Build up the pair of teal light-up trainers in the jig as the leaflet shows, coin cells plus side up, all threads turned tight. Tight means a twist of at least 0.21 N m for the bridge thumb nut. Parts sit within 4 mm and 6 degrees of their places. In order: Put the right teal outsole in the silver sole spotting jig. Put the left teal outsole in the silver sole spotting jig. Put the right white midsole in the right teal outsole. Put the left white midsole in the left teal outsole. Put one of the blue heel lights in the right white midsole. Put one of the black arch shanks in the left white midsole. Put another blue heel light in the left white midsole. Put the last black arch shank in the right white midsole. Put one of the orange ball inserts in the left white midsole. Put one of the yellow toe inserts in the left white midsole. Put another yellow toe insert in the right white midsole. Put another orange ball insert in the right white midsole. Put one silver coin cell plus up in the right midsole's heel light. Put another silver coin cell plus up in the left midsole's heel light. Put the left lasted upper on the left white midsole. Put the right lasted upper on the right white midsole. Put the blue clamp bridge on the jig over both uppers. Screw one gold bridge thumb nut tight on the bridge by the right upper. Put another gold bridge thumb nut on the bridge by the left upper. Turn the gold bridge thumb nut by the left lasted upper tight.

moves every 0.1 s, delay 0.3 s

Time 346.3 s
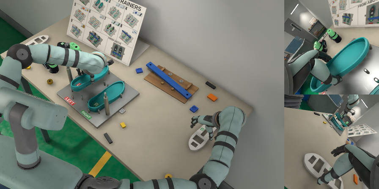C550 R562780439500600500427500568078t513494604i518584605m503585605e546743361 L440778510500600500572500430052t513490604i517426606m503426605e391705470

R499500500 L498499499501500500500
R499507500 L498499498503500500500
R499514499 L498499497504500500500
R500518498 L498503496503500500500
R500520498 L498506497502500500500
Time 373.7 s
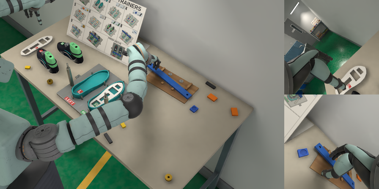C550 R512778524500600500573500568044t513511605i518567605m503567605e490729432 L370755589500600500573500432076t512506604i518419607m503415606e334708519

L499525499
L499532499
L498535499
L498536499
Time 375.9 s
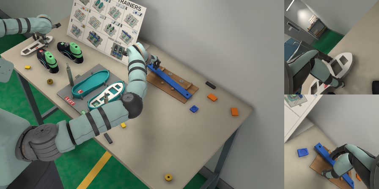C550 R512777523501600499573500568044t513511605i518567605m503567605e490729432 L370793589500600500573500432067t513500605i517421607m503420606e335726523

Lt500498500i500495498m500501499
Lt500493500i500502500m500502499
L499497499t500487500i500507502m500503500
L499489499t500486500i500507502m500505500
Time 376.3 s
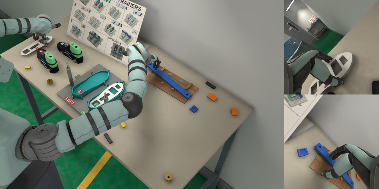C550 R512777523500600500573500568044t513511605i518567605m503567605e490729432 L370793590500600500573500432065t513497604i517415605m503423606e335726523

L499479498t500487500i500507502m500508500
L502467495m501511499e503483496
L506459491t499489499
L514455485t499488499m501510499
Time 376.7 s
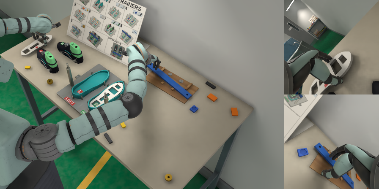C550 R512777523500600500573500568044t513511605i518567605m503567605e490729432 L370790590500600500573500432060t513493605i517419607m503421605e334723523

L521456479m500509499
L527460474500501500500
L530465471
L532467470499501500500
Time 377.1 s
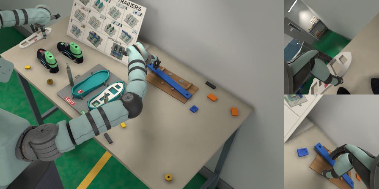C550 R512777523500600500573500568044t513511605i518567605m503567605e490729432 L375772585500600500573500432060t513494605i518421607m503423605e336712520

L532468470499501500500
L529471472500501500500
L524475476500501500500
L517481482
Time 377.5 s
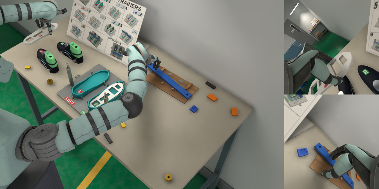C550 R512777523500600500573500568044t513511605i518567605m503567605e490729432 L389757573500600500572500431060t513494605i518421607m503423605e344704514

L510487489
L504493494
hold
hold
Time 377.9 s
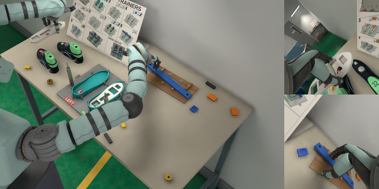C550 R512777523500600500573500568044t513511605i518567605m503567605e490729432 L399748563500600500571500430060t513494605i518421607m503423605e350700509

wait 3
R497498499
hold
Lt500487499i500502500m501508500
hold
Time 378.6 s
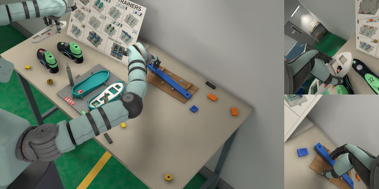C550 R512777523500600500573500568044t513511605i518567605m503567605e490729432 L400747563500600500571500430060t513494605i518421607m503423605e351700508

hold
B499497500
B496489500
B493477500
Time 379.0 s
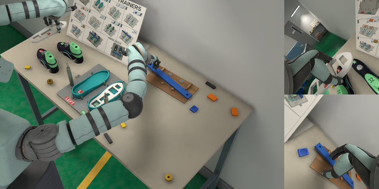C550 R511777523500600500573500568044t513511605i518567605m503567605e490729432 L400747563500600500571500430060t513494605i518421607m503423606e351700508

R502498496 B490466500
B486456500
B483448500
B482443500
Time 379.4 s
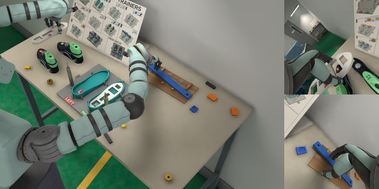C550 R516777519501600499573500568044t513511605i518567605m503567605e497729425 L404747559501600500572499430060t513494605i518421607m504423606e358700502

B482441500
B482442500
B482445500
B484449500
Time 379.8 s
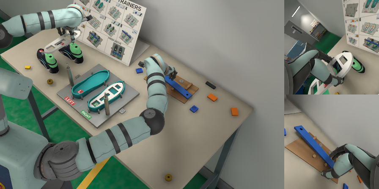C550 R535777501500600500573500568044t513511605i518567605m503567605e516729407 L423747540500600500571500430060t513494605i518421607m504423606e376700484

B486457500
B489467500
B493478500
B497489500
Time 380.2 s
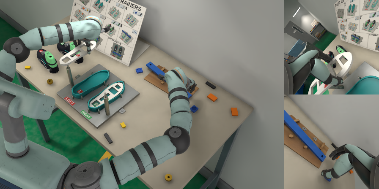C550 R553777484500600500573500568044t513511605i518567605m503567605e532729392 L442747523500600500572500430060t513494605i518421607m504423606e393700468

hold
hold
hold
hold
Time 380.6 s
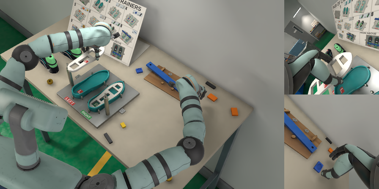C550 R559777478500600500573500568044t513511605i518567605m503567605e537729388 L448747517500600500572500430060t513494605i518421607m504423606e398700464

hold
hold
hold
hold
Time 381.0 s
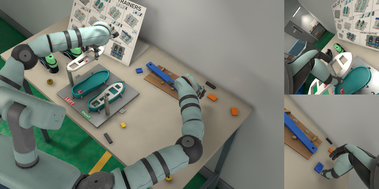C550 R559777478500600500573500568044t513511605i518567605m503567605e537729387 L447747518500600500572500430060t513494605i518421607m504423606e398700463

hold
R501503497 L499508497
R504507495 L500519496
R503505496 L501532497500501500500
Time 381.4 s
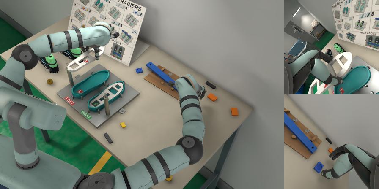C550 R559777479500600500573500568044t513511605i518567605m503567605e537729387 L447747518500600500572500430060t513494605i518421607m504423606e398700464

L500542498
L499545499
L498543499
L498532498
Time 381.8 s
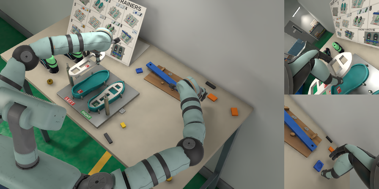C550 R560780477500600500573500568044t513511605i518567605m503567605e538730386 L448759517500600500571500430060t513494605i518421607m504423606e398705466

L499519498
L499508499
hold
hold
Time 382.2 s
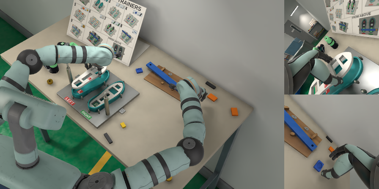C550 R560780477500600500573500568044t513511605i518567605m503567605e538730386 L448776517500600500571500430060t513494605i518421607m504423606e399712469

L498498499
R498499499 L498499499
R497506500 L498502499
R496514502 L498506499500500501500
R496519502 L498508499
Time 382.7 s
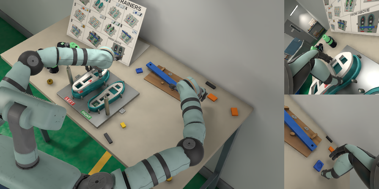C550 R560780477500600500573500568044t513511605i518567605m503567605e538730386 L448777517500600500571500430060t513494605i518421607m504423606e399713469

R496520501 L499509499t501486499i499501500
R497517500 L499508499
R498512499 L498507499
R499506498 L498506499
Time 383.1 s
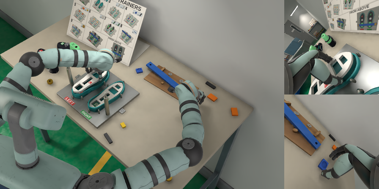C550 R559789478500600499573500568044t513511605i518567605m503567605e537734388 L448781517499600500571501430060t513494605i518421607m504423606e400715469

L498504499
L498502499
hold
R498498500
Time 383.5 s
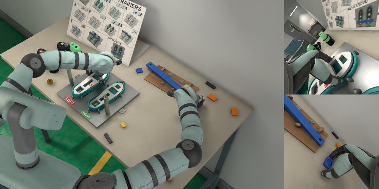C550 R559793478500600500573500568044t513511605i518567605m503567605e537736388 L448784517499600500571501429060t514494605i517421607m503423606e400717469

hold
hold
hold
Rt500505500i500495500m500495500 Lt500493500i500501500m500504500
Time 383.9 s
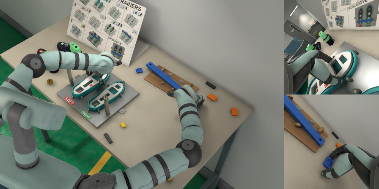C550 R559793478500600500573500568044t513511605i518567605m503567605e537736388 L448785517499600500571501429060t514494605i517421607m504423606e400717469

R499498499500499500500 Lt500501500i500499500m500501500
Rt500505500i500495500m500495500 Lm500499500
Rt500504500i500495500m500495500 Lt500501500i500498499m500498500
Rt500504500i500495500m500495500 Lt500501500m500497500
Rt500504500i500495500m500495500 L498498499
Rt500504500i500495500m500495500 L498491499
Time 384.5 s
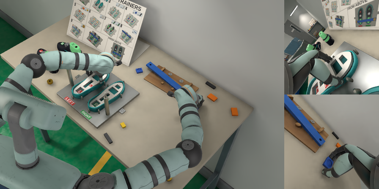C550 R559793478500600500573500569034t513515605i518562605m504562605e537736388 L448785517499600500571501429063t514496605i517420607m503422606e400717469

Rt500501500i500499500m500499500 L498481500i500497499
Rt500506499i500497499 L498470499i500496499
R498496499t500510498i500495499m500499499 L497460500
R498488499t501512497i500494498m500497498 L493454502t500504500i500494498
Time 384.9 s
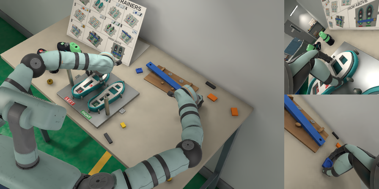C550 R559793478500600500573500569028t513517605i518558606m503558606e537736388 L448782517499600500571501430065t513497605i517421607m503420606e400715469

R495479499 L488452504t500505500i500494499
R482472500t501511498i500492498m500495499 L481453507
R467469500 L476455509t499502500i501497499
R454472500 L474463510500500499500i501500500
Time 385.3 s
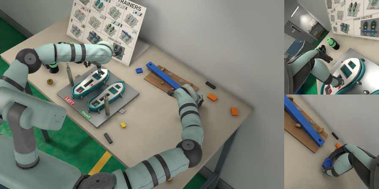C550 R559790478500600500573500569027t513519604i518558605m503558605e537734387 L446765518499600500571501429067t513499605i517419607m503419606e396705467

R447477500e494485508 L475471510i500502500
R445479501e491484513 L480480508i500503500
R445480501500499500500e489485516 L487488505i500503500
R445480500 L493494502
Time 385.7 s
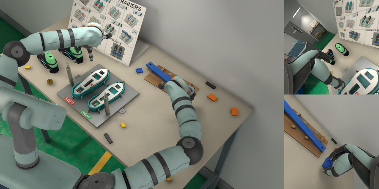C550 R544778479501600500573499569026t513519605i518557605m503558605e536727388 L437747522500600500571500429072t513502605i518416606m503419606e387698467

R445479500499499501500 L497497500500500500500
R444479501
R443479500
R444479500500499500500
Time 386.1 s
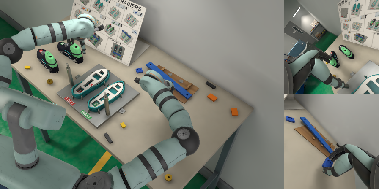C550 R520770479501600501572499569026t513519605i518557605m503558605e532720394 L432743525500600500571500429070t513502605i518419606m503419606e384696467

R445479500
R446479500
R445479500499499500500
R445480500
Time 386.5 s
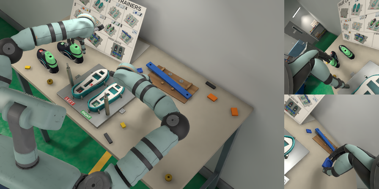C550 R495761480501600500571499570026t513519605i518557605m503558605e522712404 L432743525500600500571500429070t513502605i518419606m503419606e384697467

R445483500
R446493500500499501500
R449508500
R463528499
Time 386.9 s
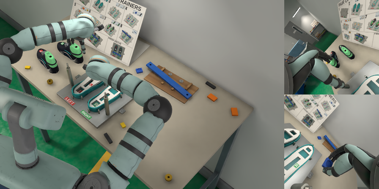C550 R471753480501600499571500571026t513519605i518557605m503558605e506703412 L432743525500600500571500429070t513502605i518419606m503419606e384697467

R478544499
R491548499
R498544499
R500532498e502525508
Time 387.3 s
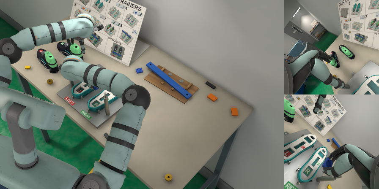C550 R452761481500600499570500571026t513519605i518557605m503558605e494706420 L432743525500600500571500429070t513502605i518419606m503419606e385697467

R500520498
R500509498
R500501498
Rt502512497
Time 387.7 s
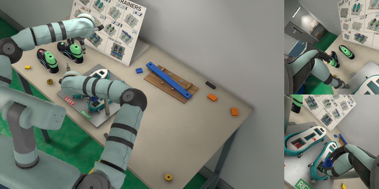C550 R450778481500600499570501571026t513519605i518557605m503558605e494715424 L432743525500600500571500429070t513502605i518419606m503419606e384697467

hold
hold
hold
R501499499 L501498498
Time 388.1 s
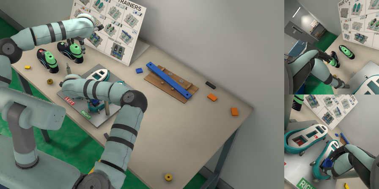C550 R450780481500600499570500571026t513519605i518557605m503558605e494716424 L432743525500600500571500429070t513502605i518419606m503419606e384697467

R502499499
hold
hold
hold
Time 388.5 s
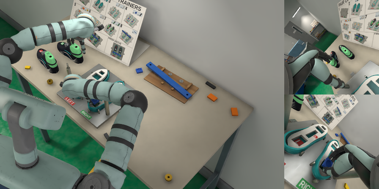C550 R451780481500600499570500571026t514519604i518557605m503558605e494716424 L432743525500600500571500429070t513502605i518419606m503419606e385697467

L502507499
L505516499
L508526500
Rt500512498 L510535500
L512541500
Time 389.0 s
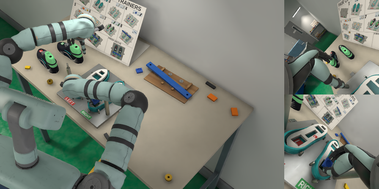C550 R451780481500600499570500571026t514519604i518557605m503558605e494716424 L433745525500600500571500429070t513502605i518419606m503419606e386698468

L512543500
L511540500
L510535500
L507526499
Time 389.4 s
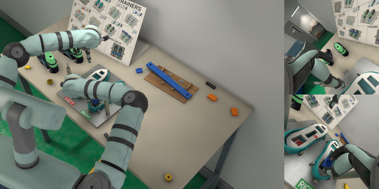C550 R451780481500600499570500571026t514519605i518557605m503558605e494716424 L438762525500600499571500429070t513502605i518419606m503419606e391708471

L504516499
L502506499
hold
hold
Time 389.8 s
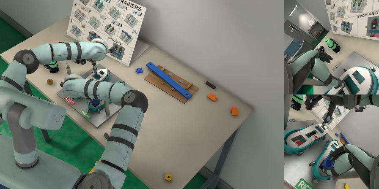C550 R451780481500600499570500571026t513519605i518557605m503558605e494716424 L442777526500600499571500429070t513502605i518419606m503419606e395716472

hold
hold
L500505498
L499510497
L499511496
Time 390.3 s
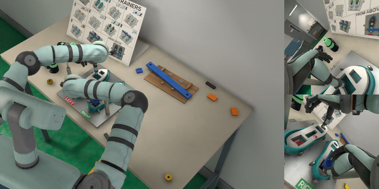C550 R451780481500600499570500571026t513519605i518557605m503558605e494716424 L442778526500600500571500429070t513502605i518419606m503419606e395716472

L499509495
L498505494
L497500494
L497498495
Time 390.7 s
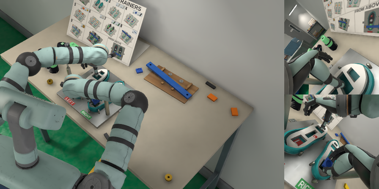C550 R451780481500600499570501571026t513519605i518557605m503558605e494716424 L442783525500600500571500429070t513502605i518419606m503419606e395718472

L498498496
hold
hold
L499489498
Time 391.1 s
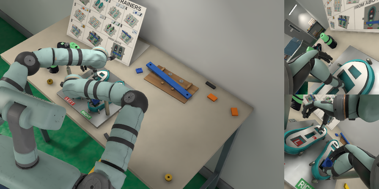C550 R451780481500600499570500571026t513519605i518557605m503558605e494716424 L441784523500600500571500429070t513502605i518419606m503419606e394717473

L499478498
L500466498
L500456499
L499449499
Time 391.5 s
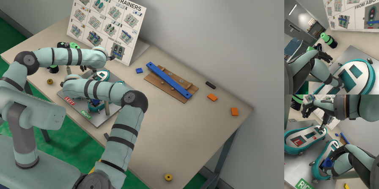C550 R451780481500600499570501571026t513519605i518557605m503558605e494716424 L441781523500600500571500429070t513502605i518419606m503419606e393714472

L499446498
L500449498
L500456499
L500467499
